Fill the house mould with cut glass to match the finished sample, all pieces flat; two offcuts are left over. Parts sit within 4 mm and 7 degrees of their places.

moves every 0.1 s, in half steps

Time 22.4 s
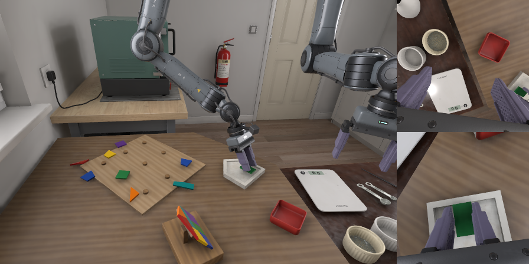C529 R553631419538585463431500428030e459535457 L603584367493600497408495540094e606539457

hold
R498508497
R497514495501502502500
R498516497
R497514499
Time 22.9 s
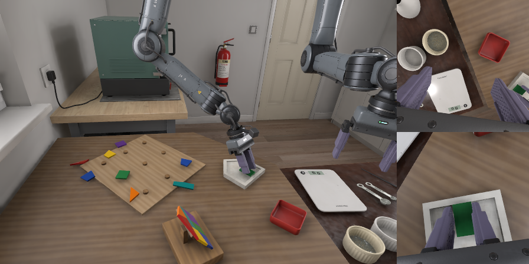C529 R553634418537585463430500429030e461535457 L603584367493600497408495540094e606539457

R498512501
R500508500
hold
hold
R500500500500502500510
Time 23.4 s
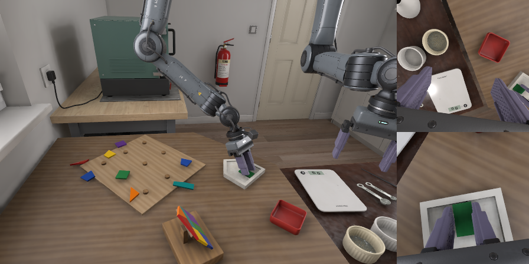C529 R553636418537586463430500429030e462535457 L603584367493600497408495540094e606539457

R500500500500500500508
hold
R500500500500500500500
hold
hold
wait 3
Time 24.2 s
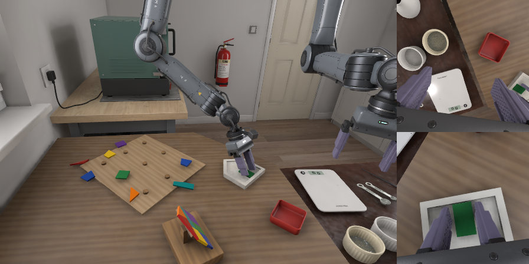C529 R553636418537586463430500429038e462535457 L603584367493600497408495540094e606539457

R489490502500508500510
R473480503500518500500
R446478509501532502500
R422478516501548502500
R398480520503564501500
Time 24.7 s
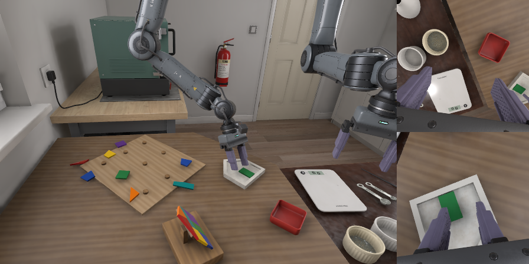C529 R542631420526586456415500448048e455534463 L603584367493600497408495540094e606539457

R381484524503574501500
R374488524501576502500e471490565
R372490525501576502500
R371494526501578502500
R371494523501578502500
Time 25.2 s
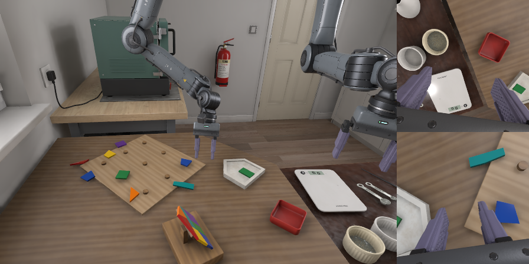C529 R511627426496587451400500510048e446531479 L603584367493600497408495540094e606539457

R371496523501578502500
R371496523502578499500
R372498525502578499500
R371500523501576502500
R374500524502576499500
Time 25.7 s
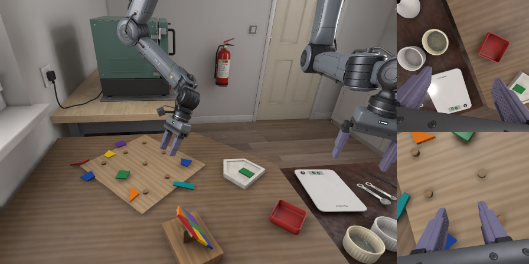C529 R472626434463588471439500579048e439526490 L603584367493600497408495540094e606539457

R374500524501576497500
R374500524502574499500e510484565
R380502522502574499500e523492559
R377504521499574498500e525498546
R370502517497574499500e540510531
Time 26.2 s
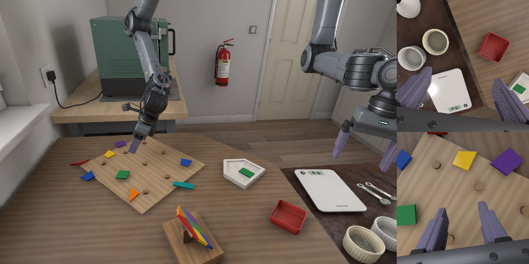C529 R438627440455589503507500600048e442522506 L603584367493600497408495540094e606539457

R382504521500570500500
R401508520500560500500
R428510514499544498500
R452510508499528498500
R477506501500514500500
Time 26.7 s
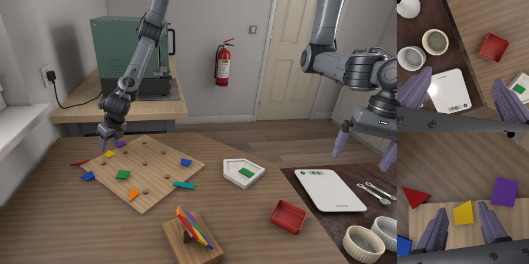C529 R414629446464590524554500584048e455529505 L603584367493600497408495540094e606539457

R493502497
hold
hold
R500510500
R501522502
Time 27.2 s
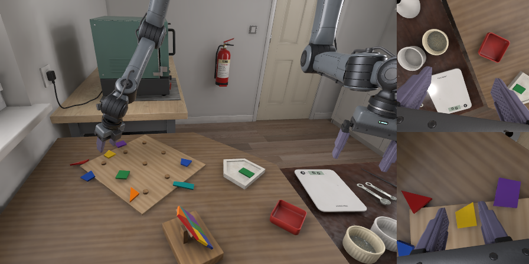C529 R413631445464590524555500583048e455530503 L603584367493600497408495540094e606539457

R501528502500502500500
R500526500
R501518497
R500510500
R500506500
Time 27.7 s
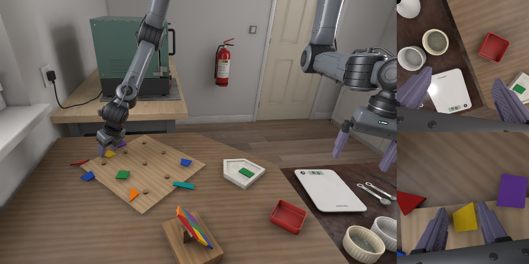C529 R413636446464590525556500583048e455531500 L603584367493600497408495540094e606539457

R500502500
hold
hold
R500500500500500500483
hold
hold
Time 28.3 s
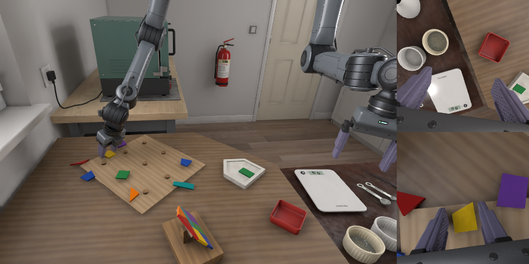C529 R413637446464590525556500583047e455531499 L603584367493600497408495540094e606539457

hold
hold
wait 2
R500500500498500501495
hold
R500500500500500500500
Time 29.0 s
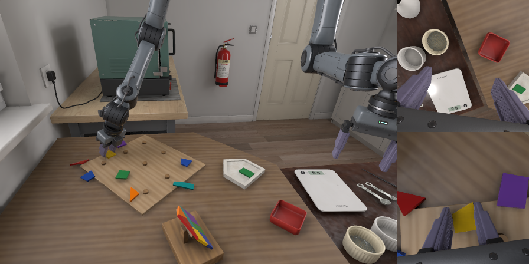C529 R413637445464590524556500583035e455531500 L603584367493600497408495540094e606539457

hold
R500498500
R504490499500496500500
R511482498500492500500
R527478494500478500500
R553478489500462500500
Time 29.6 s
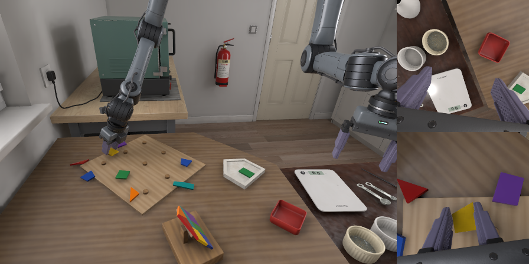C529 R418632444461590519545500589035e453529503 L603584367493600497408495540094e606539457

R580480483500446500500
R598480478500436500500
R606484475500430500500e431468483
R607490477502430499500
R610492477502430499500
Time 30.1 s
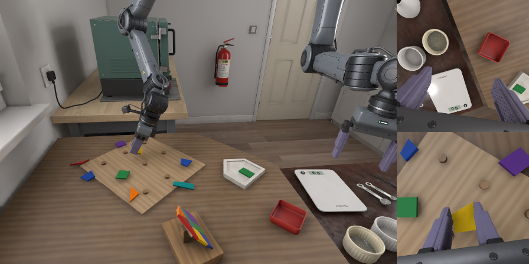C529 R446628438456590493484500599035e437521502 L603584367493600497408495540094e606539457

R607494480502430499500
R607496480502430499500
R608498481499430498500e501514447
R607498480499430498500
R609500480500430500500
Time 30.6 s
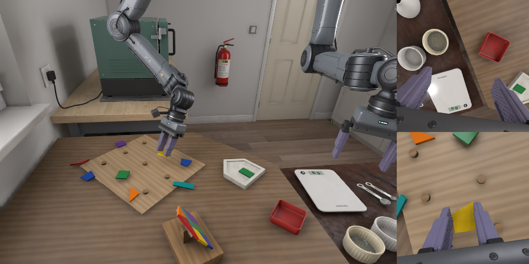C529 R475627432471590467425500567035e433522485 L603584367493600497408495540094e606539457

R607500477500430500500
R607500477500430500500
R607500477502430499500
R609502476502430499500
R607504477500430500500
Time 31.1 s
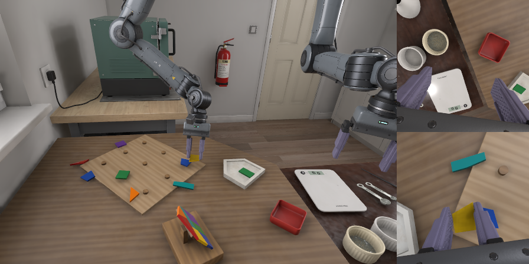C529 R505627425497590456400499505035e438527474 L603584367493600497408495540094e606539457

R605504478500430500500
R607504477502430499500
R604506476501430497500
R597508479501436497500
R586508481502444499500
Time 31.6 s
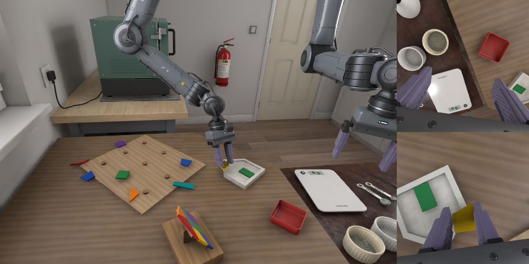C529 R533629419525590463417499444035e445530459 L603584367493600497408495540094e606539457

R566510487502454499500
R545514492502466499500
R521516496500484500500
R508514497500496500500
R501508502
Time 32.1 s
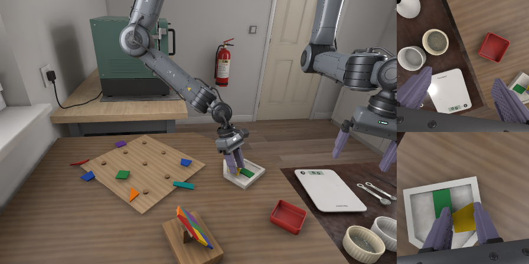C529 R542633417532590469431500428035e452531452 L603584367493600497408495540094e606539457

hold
hold
R500504500
R500508500
R500510500
R500510500
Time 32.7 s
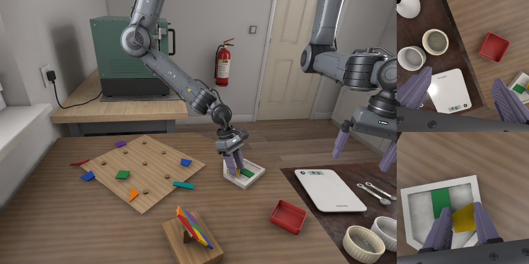C529 R541634417532590469431500428035e453531452 L603584367493600497408495540094e606539457

R500506500
R500504500
hold
hold
hold
R500500500501500502510
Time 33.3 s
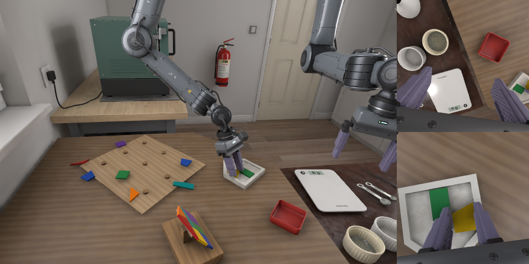C529 R541635417532590469431500428035e454532452 L603584367493600497408495540094e606539457

R500500500501500502509
hold
hold
hold
hold
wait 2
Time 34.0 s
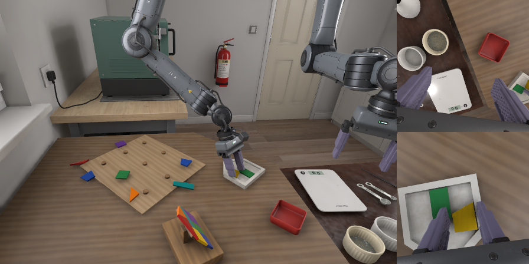C529 R541635417531590470431500428044e454532452 L603584367493600497408495540094e606539457

R492490503500508500508
R481482508498516501500
R463480517498530501500e474498537
R443480523501546502500
R426482533501560502500
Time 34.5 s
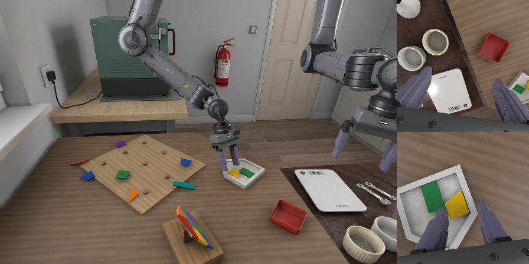C529 R533631420523590464416499446052e448531459 L603584367493600497408495540094e606539457

R414484533501570502500
R410490538501572502500
R407492538499574503500
R406492539502574503500
R406494539502574503500
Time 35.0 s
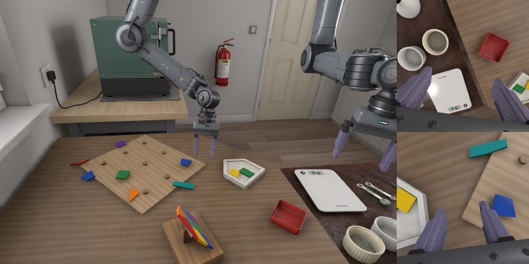C529 R509628431494591460401498511052e442530474 L603584367493600497408495540094e606539457

R406496536501574502500
R407498538501572502500
R407498538503572501500
R407498538503574501500
R407498538503574501500e489482560
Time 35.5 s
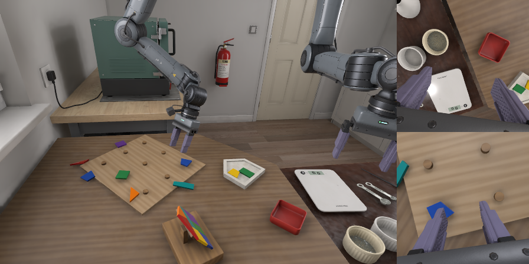C529 R483627441469592476432497573052e438526487 L603584367493600497408495540094e606539457

R407500538503572501500e493480569
R408500539503572501500e502478578
R409500536502572499500e519478586
R409502536502570499500e529480584
R410502534502568499500e536484572
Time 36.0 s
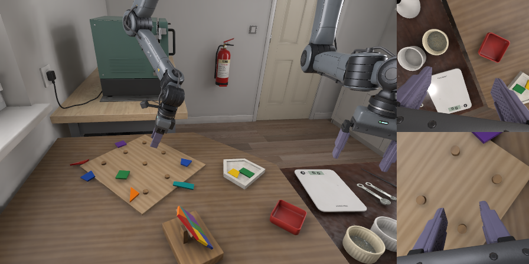C529 R458627452463593503495495600052e441520509 L603584367493600497408495540094e606539457

R407502530500570500500e550494561
R406502531500570500500e580508552
R407504533499570498500e604524534
R405504537499572498500
R411506535500566500500
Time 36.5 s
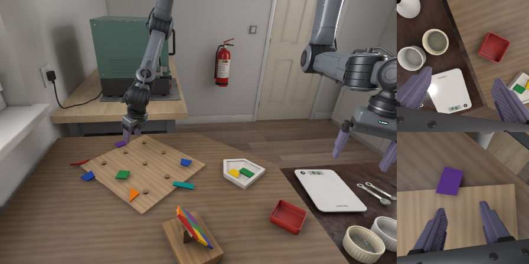C529 R432628462475593526559494581052e465524520 L603584367493600497408495540094e606539457

R422508530500558500500
R443508519500544500500
R464510512500528500500
R480508506500514500500
hold
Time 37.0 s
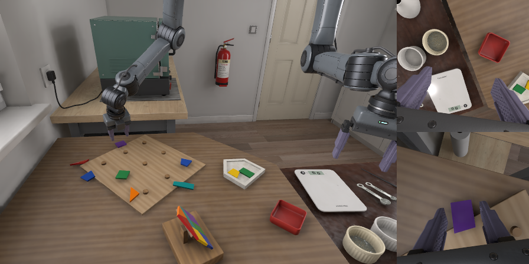C529 R419631468487593533583492555052e474531510 L603584367493600497408495540094e606539457

hold
hold
R499510498
R500522500498502501500
R500526500
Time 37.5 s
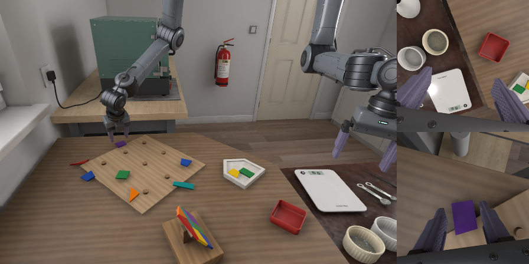C529 R419633468487594533584493554052e473531509 L603584367493600497408495540094e606539457

R500524500
R499518498499500503500
R501510497
R501504502500500500500
hold
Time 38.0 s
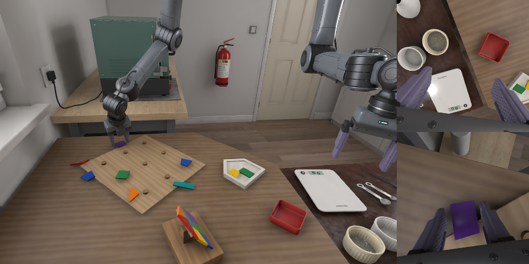C529 R419637468486594532584494554052e472532508 L603584367493600497408495540094e606539457

R500500500
hold
R500500500500500500483
R500500500
hold
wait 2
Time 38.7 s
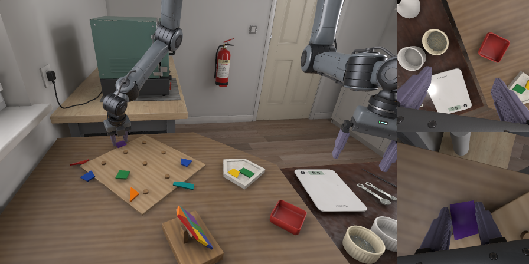C529 R419637468486594532584494554039e472532508 L603584367493600497408495540094e606539457

hold
hold
R500500500500500500496
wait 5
R503490498500496500500
R509478496500490500500
R526472492501476502500
R548472485502462503500
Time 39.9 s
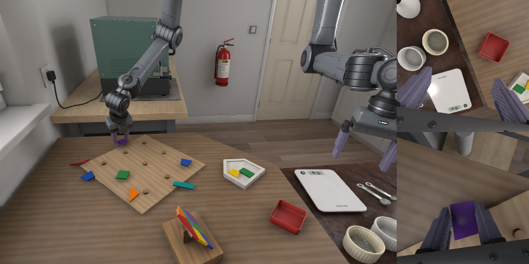C529 R421634467484593532581494559039e471530512 L603584367493600497408495540094e606539457

R575472476502444503500
R597474469501432502500e419452541
R605480471501430502500e414462511
R603486470499434503500e421480478
R595490473499438503500e434498458
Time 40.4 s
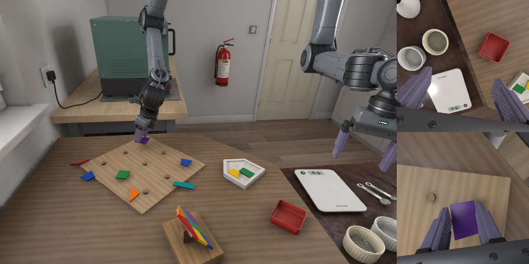C529 R447627459464592515530496595039e451520518 L603584367493600497408495540094e606539457

R585492477499442503500e454512444
R585492477499442503500e464518431
R587494476499442503500e474522417
R585496477499442503500e488528414
R593496477499438503500e511534418
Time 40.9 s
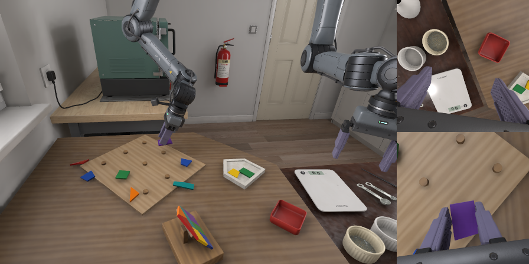C529 R471625451459591492474497597039e441525498 L603584367493600497408495540094e606539457

R602496473498432504500e528536426
R609496469497428502500e539532440
R610498470497426502500
R610500470497426502500
R609500469496426501500
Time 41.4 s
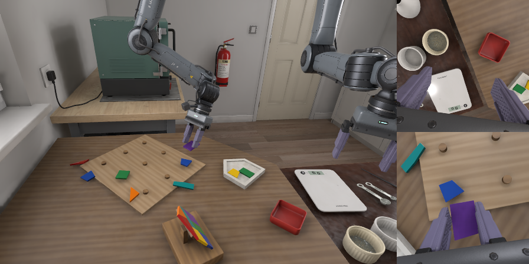C529 R500624443472589464419498558039e451533483 L603584367493600497408495540094e606539457

R608500467497428499500
R607502470497428499500
R609504469496426498500
R609506469496426498500
R609508469498426497500
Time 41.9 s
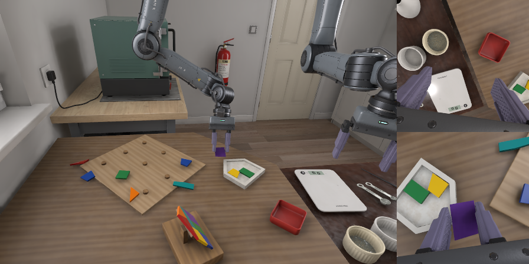C529 R530625433502587451400498491039e456535471 L603584367493600497408495540094e606539457

R609508469498426494500
R599512472498430494500
R589514475499438496500
R572516481501450497500
R551520486501462497500
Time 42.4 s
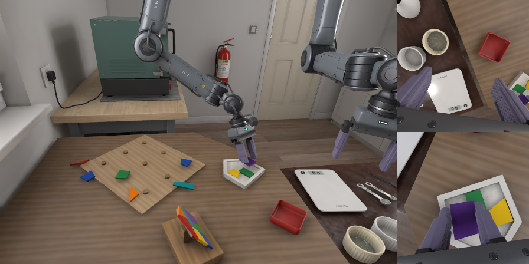C529 R556628426533585460423499436039e461535457 L603584367493600497408495540094e606539457

R526520492501476497500
R509516499
R500510500
R500504500
hold
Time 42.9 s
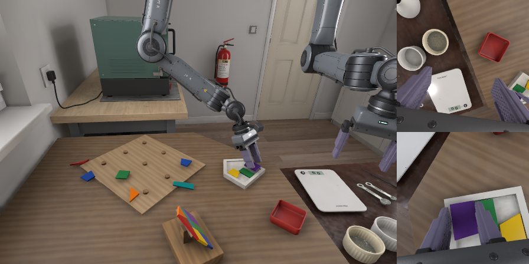C529 R559632425538585464431500428039e464535455 L603584367493600497408495540094e606539457

hold
R498504501501500502500
R498508501
R500510500
R503508501
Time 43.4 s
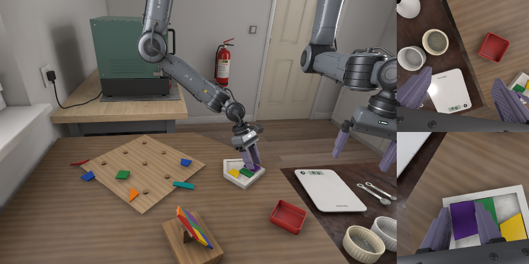C529 R559634425538585464431500428039e464536455 L603584367493600497408495540094e606539457

R500506500
R500504500
hold
hold
hold
